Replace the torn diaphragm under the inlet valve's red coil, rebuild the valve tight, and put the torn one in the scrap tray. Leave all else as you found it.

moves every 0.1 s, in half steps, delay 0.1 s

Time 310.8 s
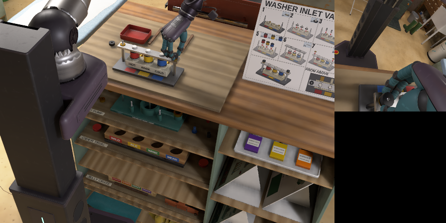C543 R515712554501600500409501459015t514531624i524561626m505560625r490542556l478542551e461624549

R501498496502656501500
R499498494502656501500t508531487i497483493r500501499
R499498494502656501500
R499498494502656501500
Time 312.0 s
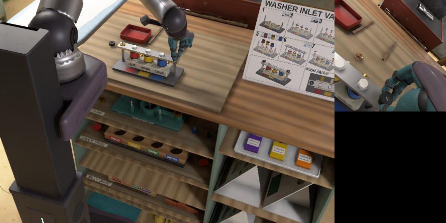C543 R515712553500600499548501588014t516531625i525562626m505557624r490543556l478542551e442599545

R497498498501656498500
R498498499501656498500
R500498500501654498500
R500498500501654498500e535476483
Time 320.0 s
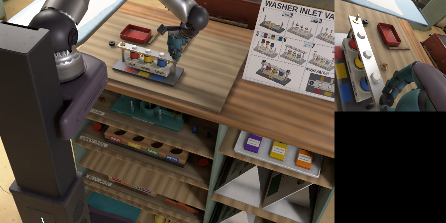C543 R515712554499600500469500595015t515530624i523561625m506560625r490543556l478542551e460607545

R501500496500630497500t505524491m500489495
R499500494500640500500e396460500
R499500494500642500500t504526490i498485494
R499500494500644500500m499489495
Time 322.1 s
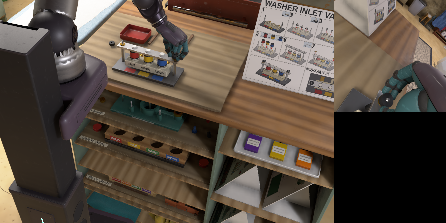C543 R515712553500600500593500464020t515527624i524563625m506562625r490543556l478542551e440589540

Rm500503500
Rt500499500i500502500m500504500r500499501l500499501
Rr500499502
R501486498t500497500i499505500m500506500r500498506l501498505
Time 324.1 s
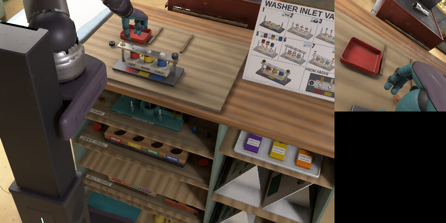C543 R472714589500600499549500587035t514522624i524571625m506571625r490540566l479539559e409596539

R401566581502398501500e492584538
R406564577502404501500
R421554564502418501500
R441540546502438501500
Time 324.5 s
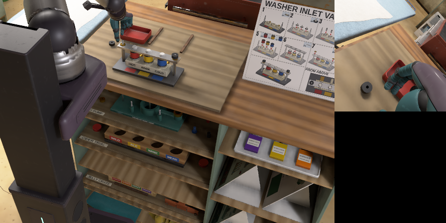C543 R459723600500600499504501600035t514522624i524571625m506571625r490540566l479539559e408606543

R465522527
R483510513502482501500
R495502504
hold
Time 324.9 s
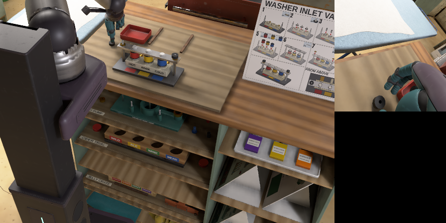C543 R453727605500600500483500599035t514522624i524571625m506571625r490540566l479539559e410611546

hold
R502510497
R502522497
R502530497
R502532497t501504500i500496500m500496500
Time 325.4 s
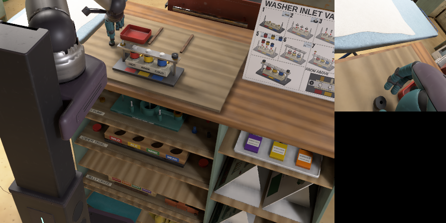C543 R453729605500600500482500598035t514522624i524571625m506571625r490540566l479539559e410612546

R500528497
R500522497i500496500m500496500e496524505
Rt500503500i500496500m500496500
Rt500503500i500496500m500496500
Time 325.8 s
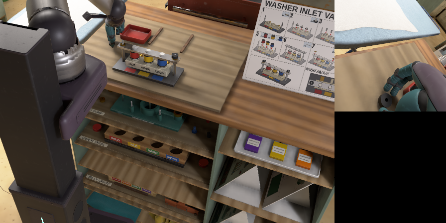C543 R453734605500600500482500598027t515526624i524567625m506567625r490540566l479539559e410617548

Ri500496500m500496500
R502500497t500503500i500496500m500496500
Rt500503500i500495500m500496500
Rt500499500i500495500m500498500
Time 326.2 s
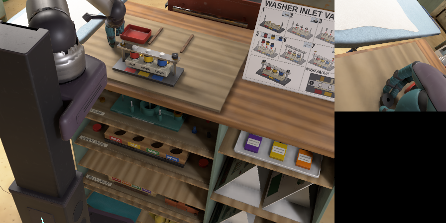C543 R452734605500600500482500598021t515528624i524563625m506563625r490540566l479539559e410617548

Rt500503499i500499499m500499499
Rt501509498i499498499m500497499r500500498l500500498
Rt501512498m500497499r500500497
Rt501508498l501500497
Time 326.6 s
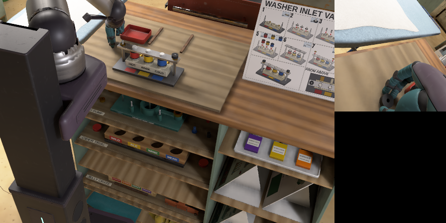C543 R453734605500600500482500598019t515528624i524561625m506562625r490540565l479539559e410617548

R501496498t500508498i499496498m500496498r500500497
R501490498500494500500i499495498r500500497l501501498
R502478494500466500500l500500498
R505466489500432500500t500509498r500500497l500500498
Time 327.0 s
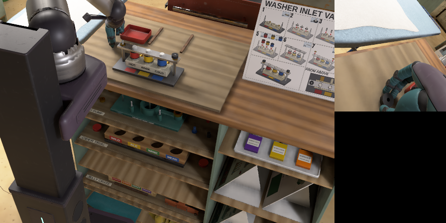C543 R453734605500600500481500598018t515530624i523562625m506562625r490540561l479540555e411617548

R510456480500398500500l500500498e555504516
R515452469500374500500t501510497i499495499m500495498r500501497l500501498e566514519
R517450460499360502500t501512497i499494499m500494498l500501498e566524519
R520450453497354500500
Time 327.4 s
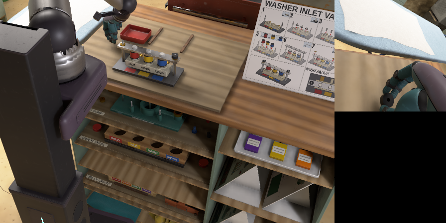C543 R454727602501600501433500574017t515530624i523562625m506562625r491540558l479540553e420618550

R523448452497350500500i499494498r499501499l500501499
R524448451497350500500r499501499l500501499
R523448452496350502500
R523450452496350502500
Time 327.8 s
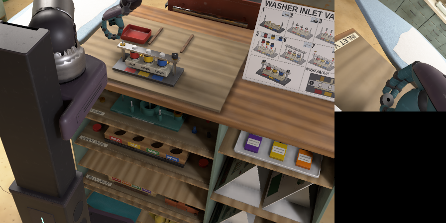C543 R456721596501600501401501514017t515530624i523562625m506562625r490541557l478541552e425621552

R522448454497350500500r500502499
R522450454497350500500
R520450455497352500500
R519452457497358500500
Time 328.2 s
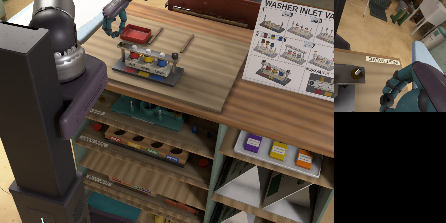C543 R460712589501600501429501430017t515530624i523562625m506562625r490543556l478542551e421623552

R516460462496378499500
R515468466496396499500
R515476466496404499500e417490471
R517480463498402499500e410488467
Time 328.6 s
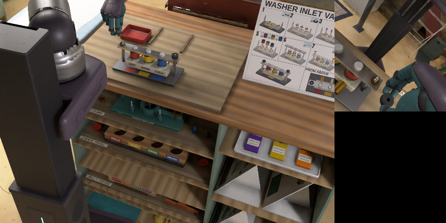C543 R463707583500600501486501401017t515530624i523562625m506562625r490543556l478542551e409621548

R516484462498406499500e410484461
R514488463498410499500e416480458
R513494465498414499500e422478455
R515498466498414499500e417494451
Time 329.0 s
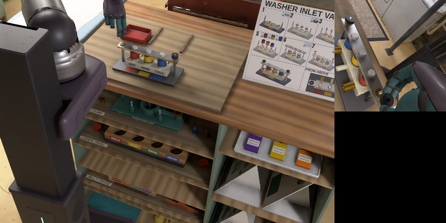C543 R465705578500600500530500404017t515530624i523562625m506562625r490543556l478542551e399619544

R511502471500424500500e426502456
R508504479500438500500
R504504488500460497500
hold
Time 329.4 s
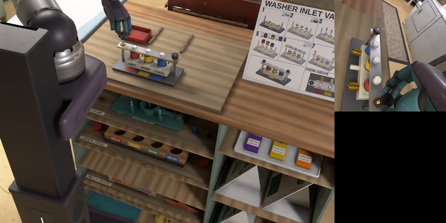C543 R467705574499600500568500427017t515530624i523562625m506562625r490543556l478542551e387617536

R502500497
hold
hold
hold
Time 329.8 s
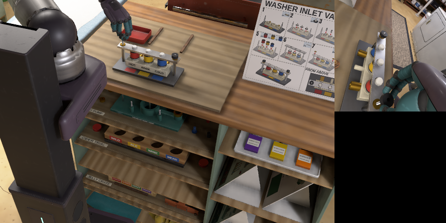C543 R467705573501600500573499431017t515530624i523562625m506562625r490543556l478542551e385618535

R502500497
R502504497
R502508497
R501512498
R501512498
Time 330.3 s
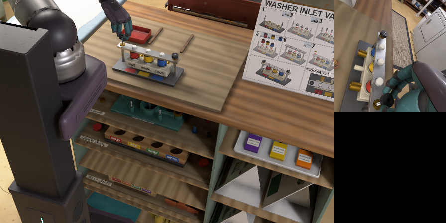C543 R467706573501600500573499431017t515530624i523562625m506562625r490543556l478542551e385618535

R501514498
R501514498
R501514496
R501514496
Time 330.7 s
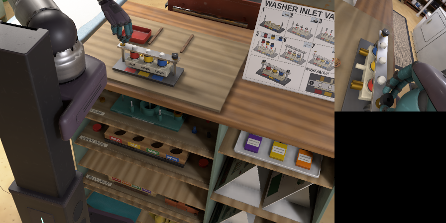C543 R467709574501600500573499431017t515530624i523562625m506562625r490543556l478542551e386620536

R501514496
R502512497
hold
hold
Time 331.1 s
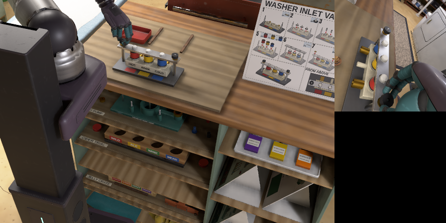C543 R467711573501600500573499431017t515530624i523561625m506562625r490543556l478542551e386621536

hold
R501500496502522501500t501514496m500494497
R501500496502548501500t501515495i499494498
R501500496502586501500i499493498
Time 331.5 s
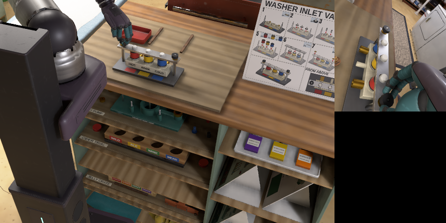C543 R467711573500600500566500425017t515530624i523561625m506561625r490543556l478542551e387622538

R500500497499616502500
R501500496499638502500
R501500496499648502500
R501500496499652502500
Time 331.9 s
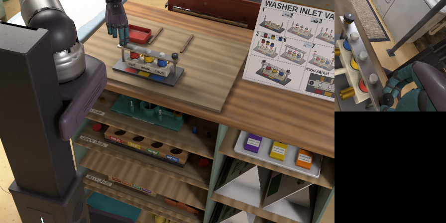C543 R467711573501600500505500400017t514530624i524561625m506561624r490543556l478542551e402624546

R500500497500654503500
R501500498500654503500
R501500498500654503500t504516495i499495498
R501500498500654503500e564472507
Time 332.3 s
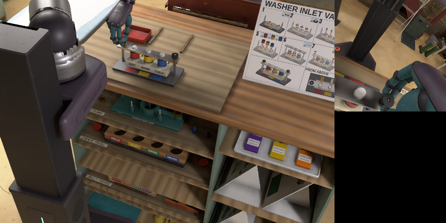C543 R467711573501600500430501429016t514530624i523561625m506562624r490543556l478542551e418622551

R501500498500654503500
R501498498502654501500
R501498498502654501500
R501498498502654501500e492448484
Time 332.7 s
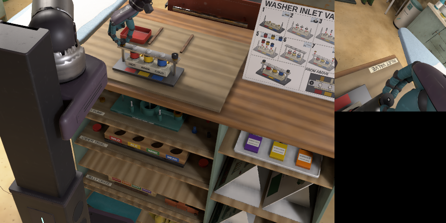C543 R467711574501600500400501493017t515530623i524562625m506562624r490543556l478542551e423618551

R502500497502654501500
R502500497500654500500
R502500497500654500500e439446468
R502500497500654500500
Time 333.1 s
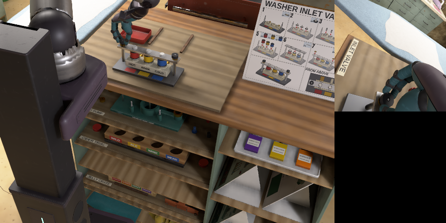C543 R467711574500600499435500576017t516530624i524562625m506561624r490543556l478542551e418607547

R501498496501654498500e405452450
R501498496501656498500
R501498496501656498500e395454433
R501500496501654498500
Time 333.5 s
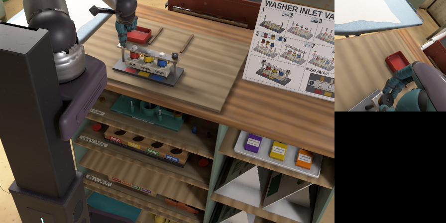C543 R467711574500600499513501599017t516530624i524561625m506561624r490543556l478542551e404599538

R501500496501654498500
R501498496501654498500
R502498497501654498500
R501498496500654497500e529470494
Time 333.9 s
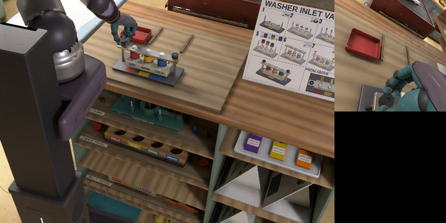C543 R467711574499600500575500566017t516529624i523561624m506561624r490543556l478542551e398592531

R501498496498654499500
R499498494497656500500
R499498494499656502500
R498500496499654502500
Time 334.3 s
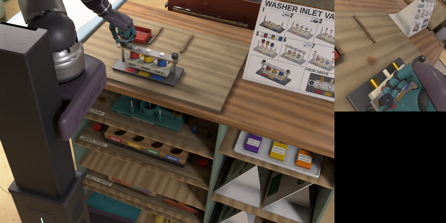C543 R467711574500600501599500488017t515529624i523560624m506560624r490543556l478542551e403589532

R498500496499654502500
R498500496498652503500
R498498496498648503500t502513497i500497499m500496499
R500498497498624503500t501504500i500499500m500498500
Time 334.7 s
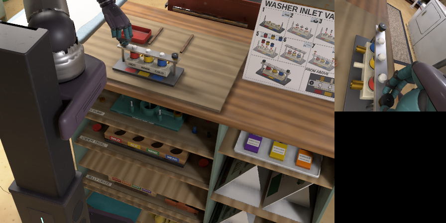C543 R467711573501600501558501418017t514529624i523561624m506561624r490543556l478542551e411597540

R500498497498588503500t500498500i500501500m500501500
R500498497499534502500t500496500i499503500m500503500
R500500497499480502500t500495500i500504500m500504500
R500500497500426500500i500503500m500503500
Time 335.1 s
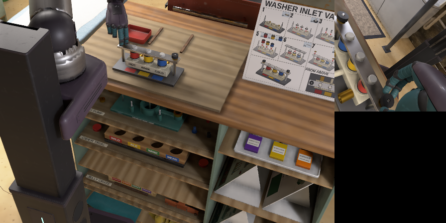C543 R467711573500600500518500402022t514526624i523563625m506563625r490543556l478542551e420602545

R501498498500388500500t501499500i500503500m500503500r500499502l500499501
R502498497500364500500i500503500m500503500r500497503l500499503e432452455
R501496498498354499500i500503500r500498507l500499503
R501498498498348499500i500502501m500502501r500500505l501498506
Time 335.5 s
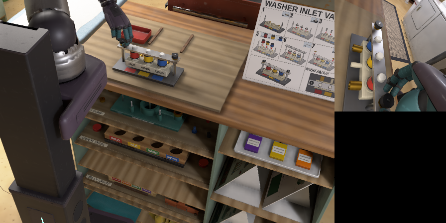C543 R467711573500600500575500434028t515524624i524567625m506568625r490541559l478540554e410596539

R498498499498346499500i500502501r500500503l500500503
R498498499500346500500r500500502l500500503
R498498499500346500500r500500502l500500502
R497498498500346500500r500500502
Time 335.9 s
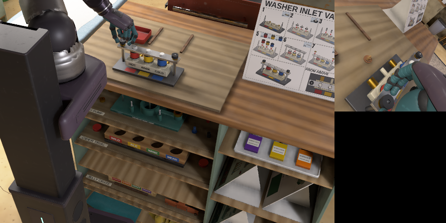C543 R468711574500600500599500511030t515524624i524569626m506569626r490541564l478540558e402589531

R496498495500346500500t500500501r500500502e454532496
R495498494500346500500r500499501l501500501
R494498491500346500500r500499501
R496498492500348500500t499502500
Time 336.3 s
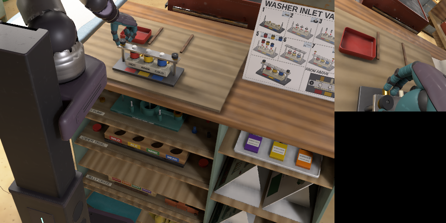C543 R467711574501600499567500574031t516523625i524569626m506569626r490541565l479539559e398592531

R498498493502348501500e567560567
R500498493500348503500
R502498491500346503500e600554563
R502498491500346503500e597554554
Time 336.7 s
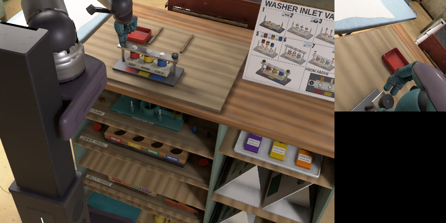C543 R467711574501600499480501598030t515524625i524569626m506569626r490540566l479539559e408603542

R502498491500346503500e586558546
R503498492500348503500e572558538
R503498492499348502500e556560531
R505498494499348502500e541560525
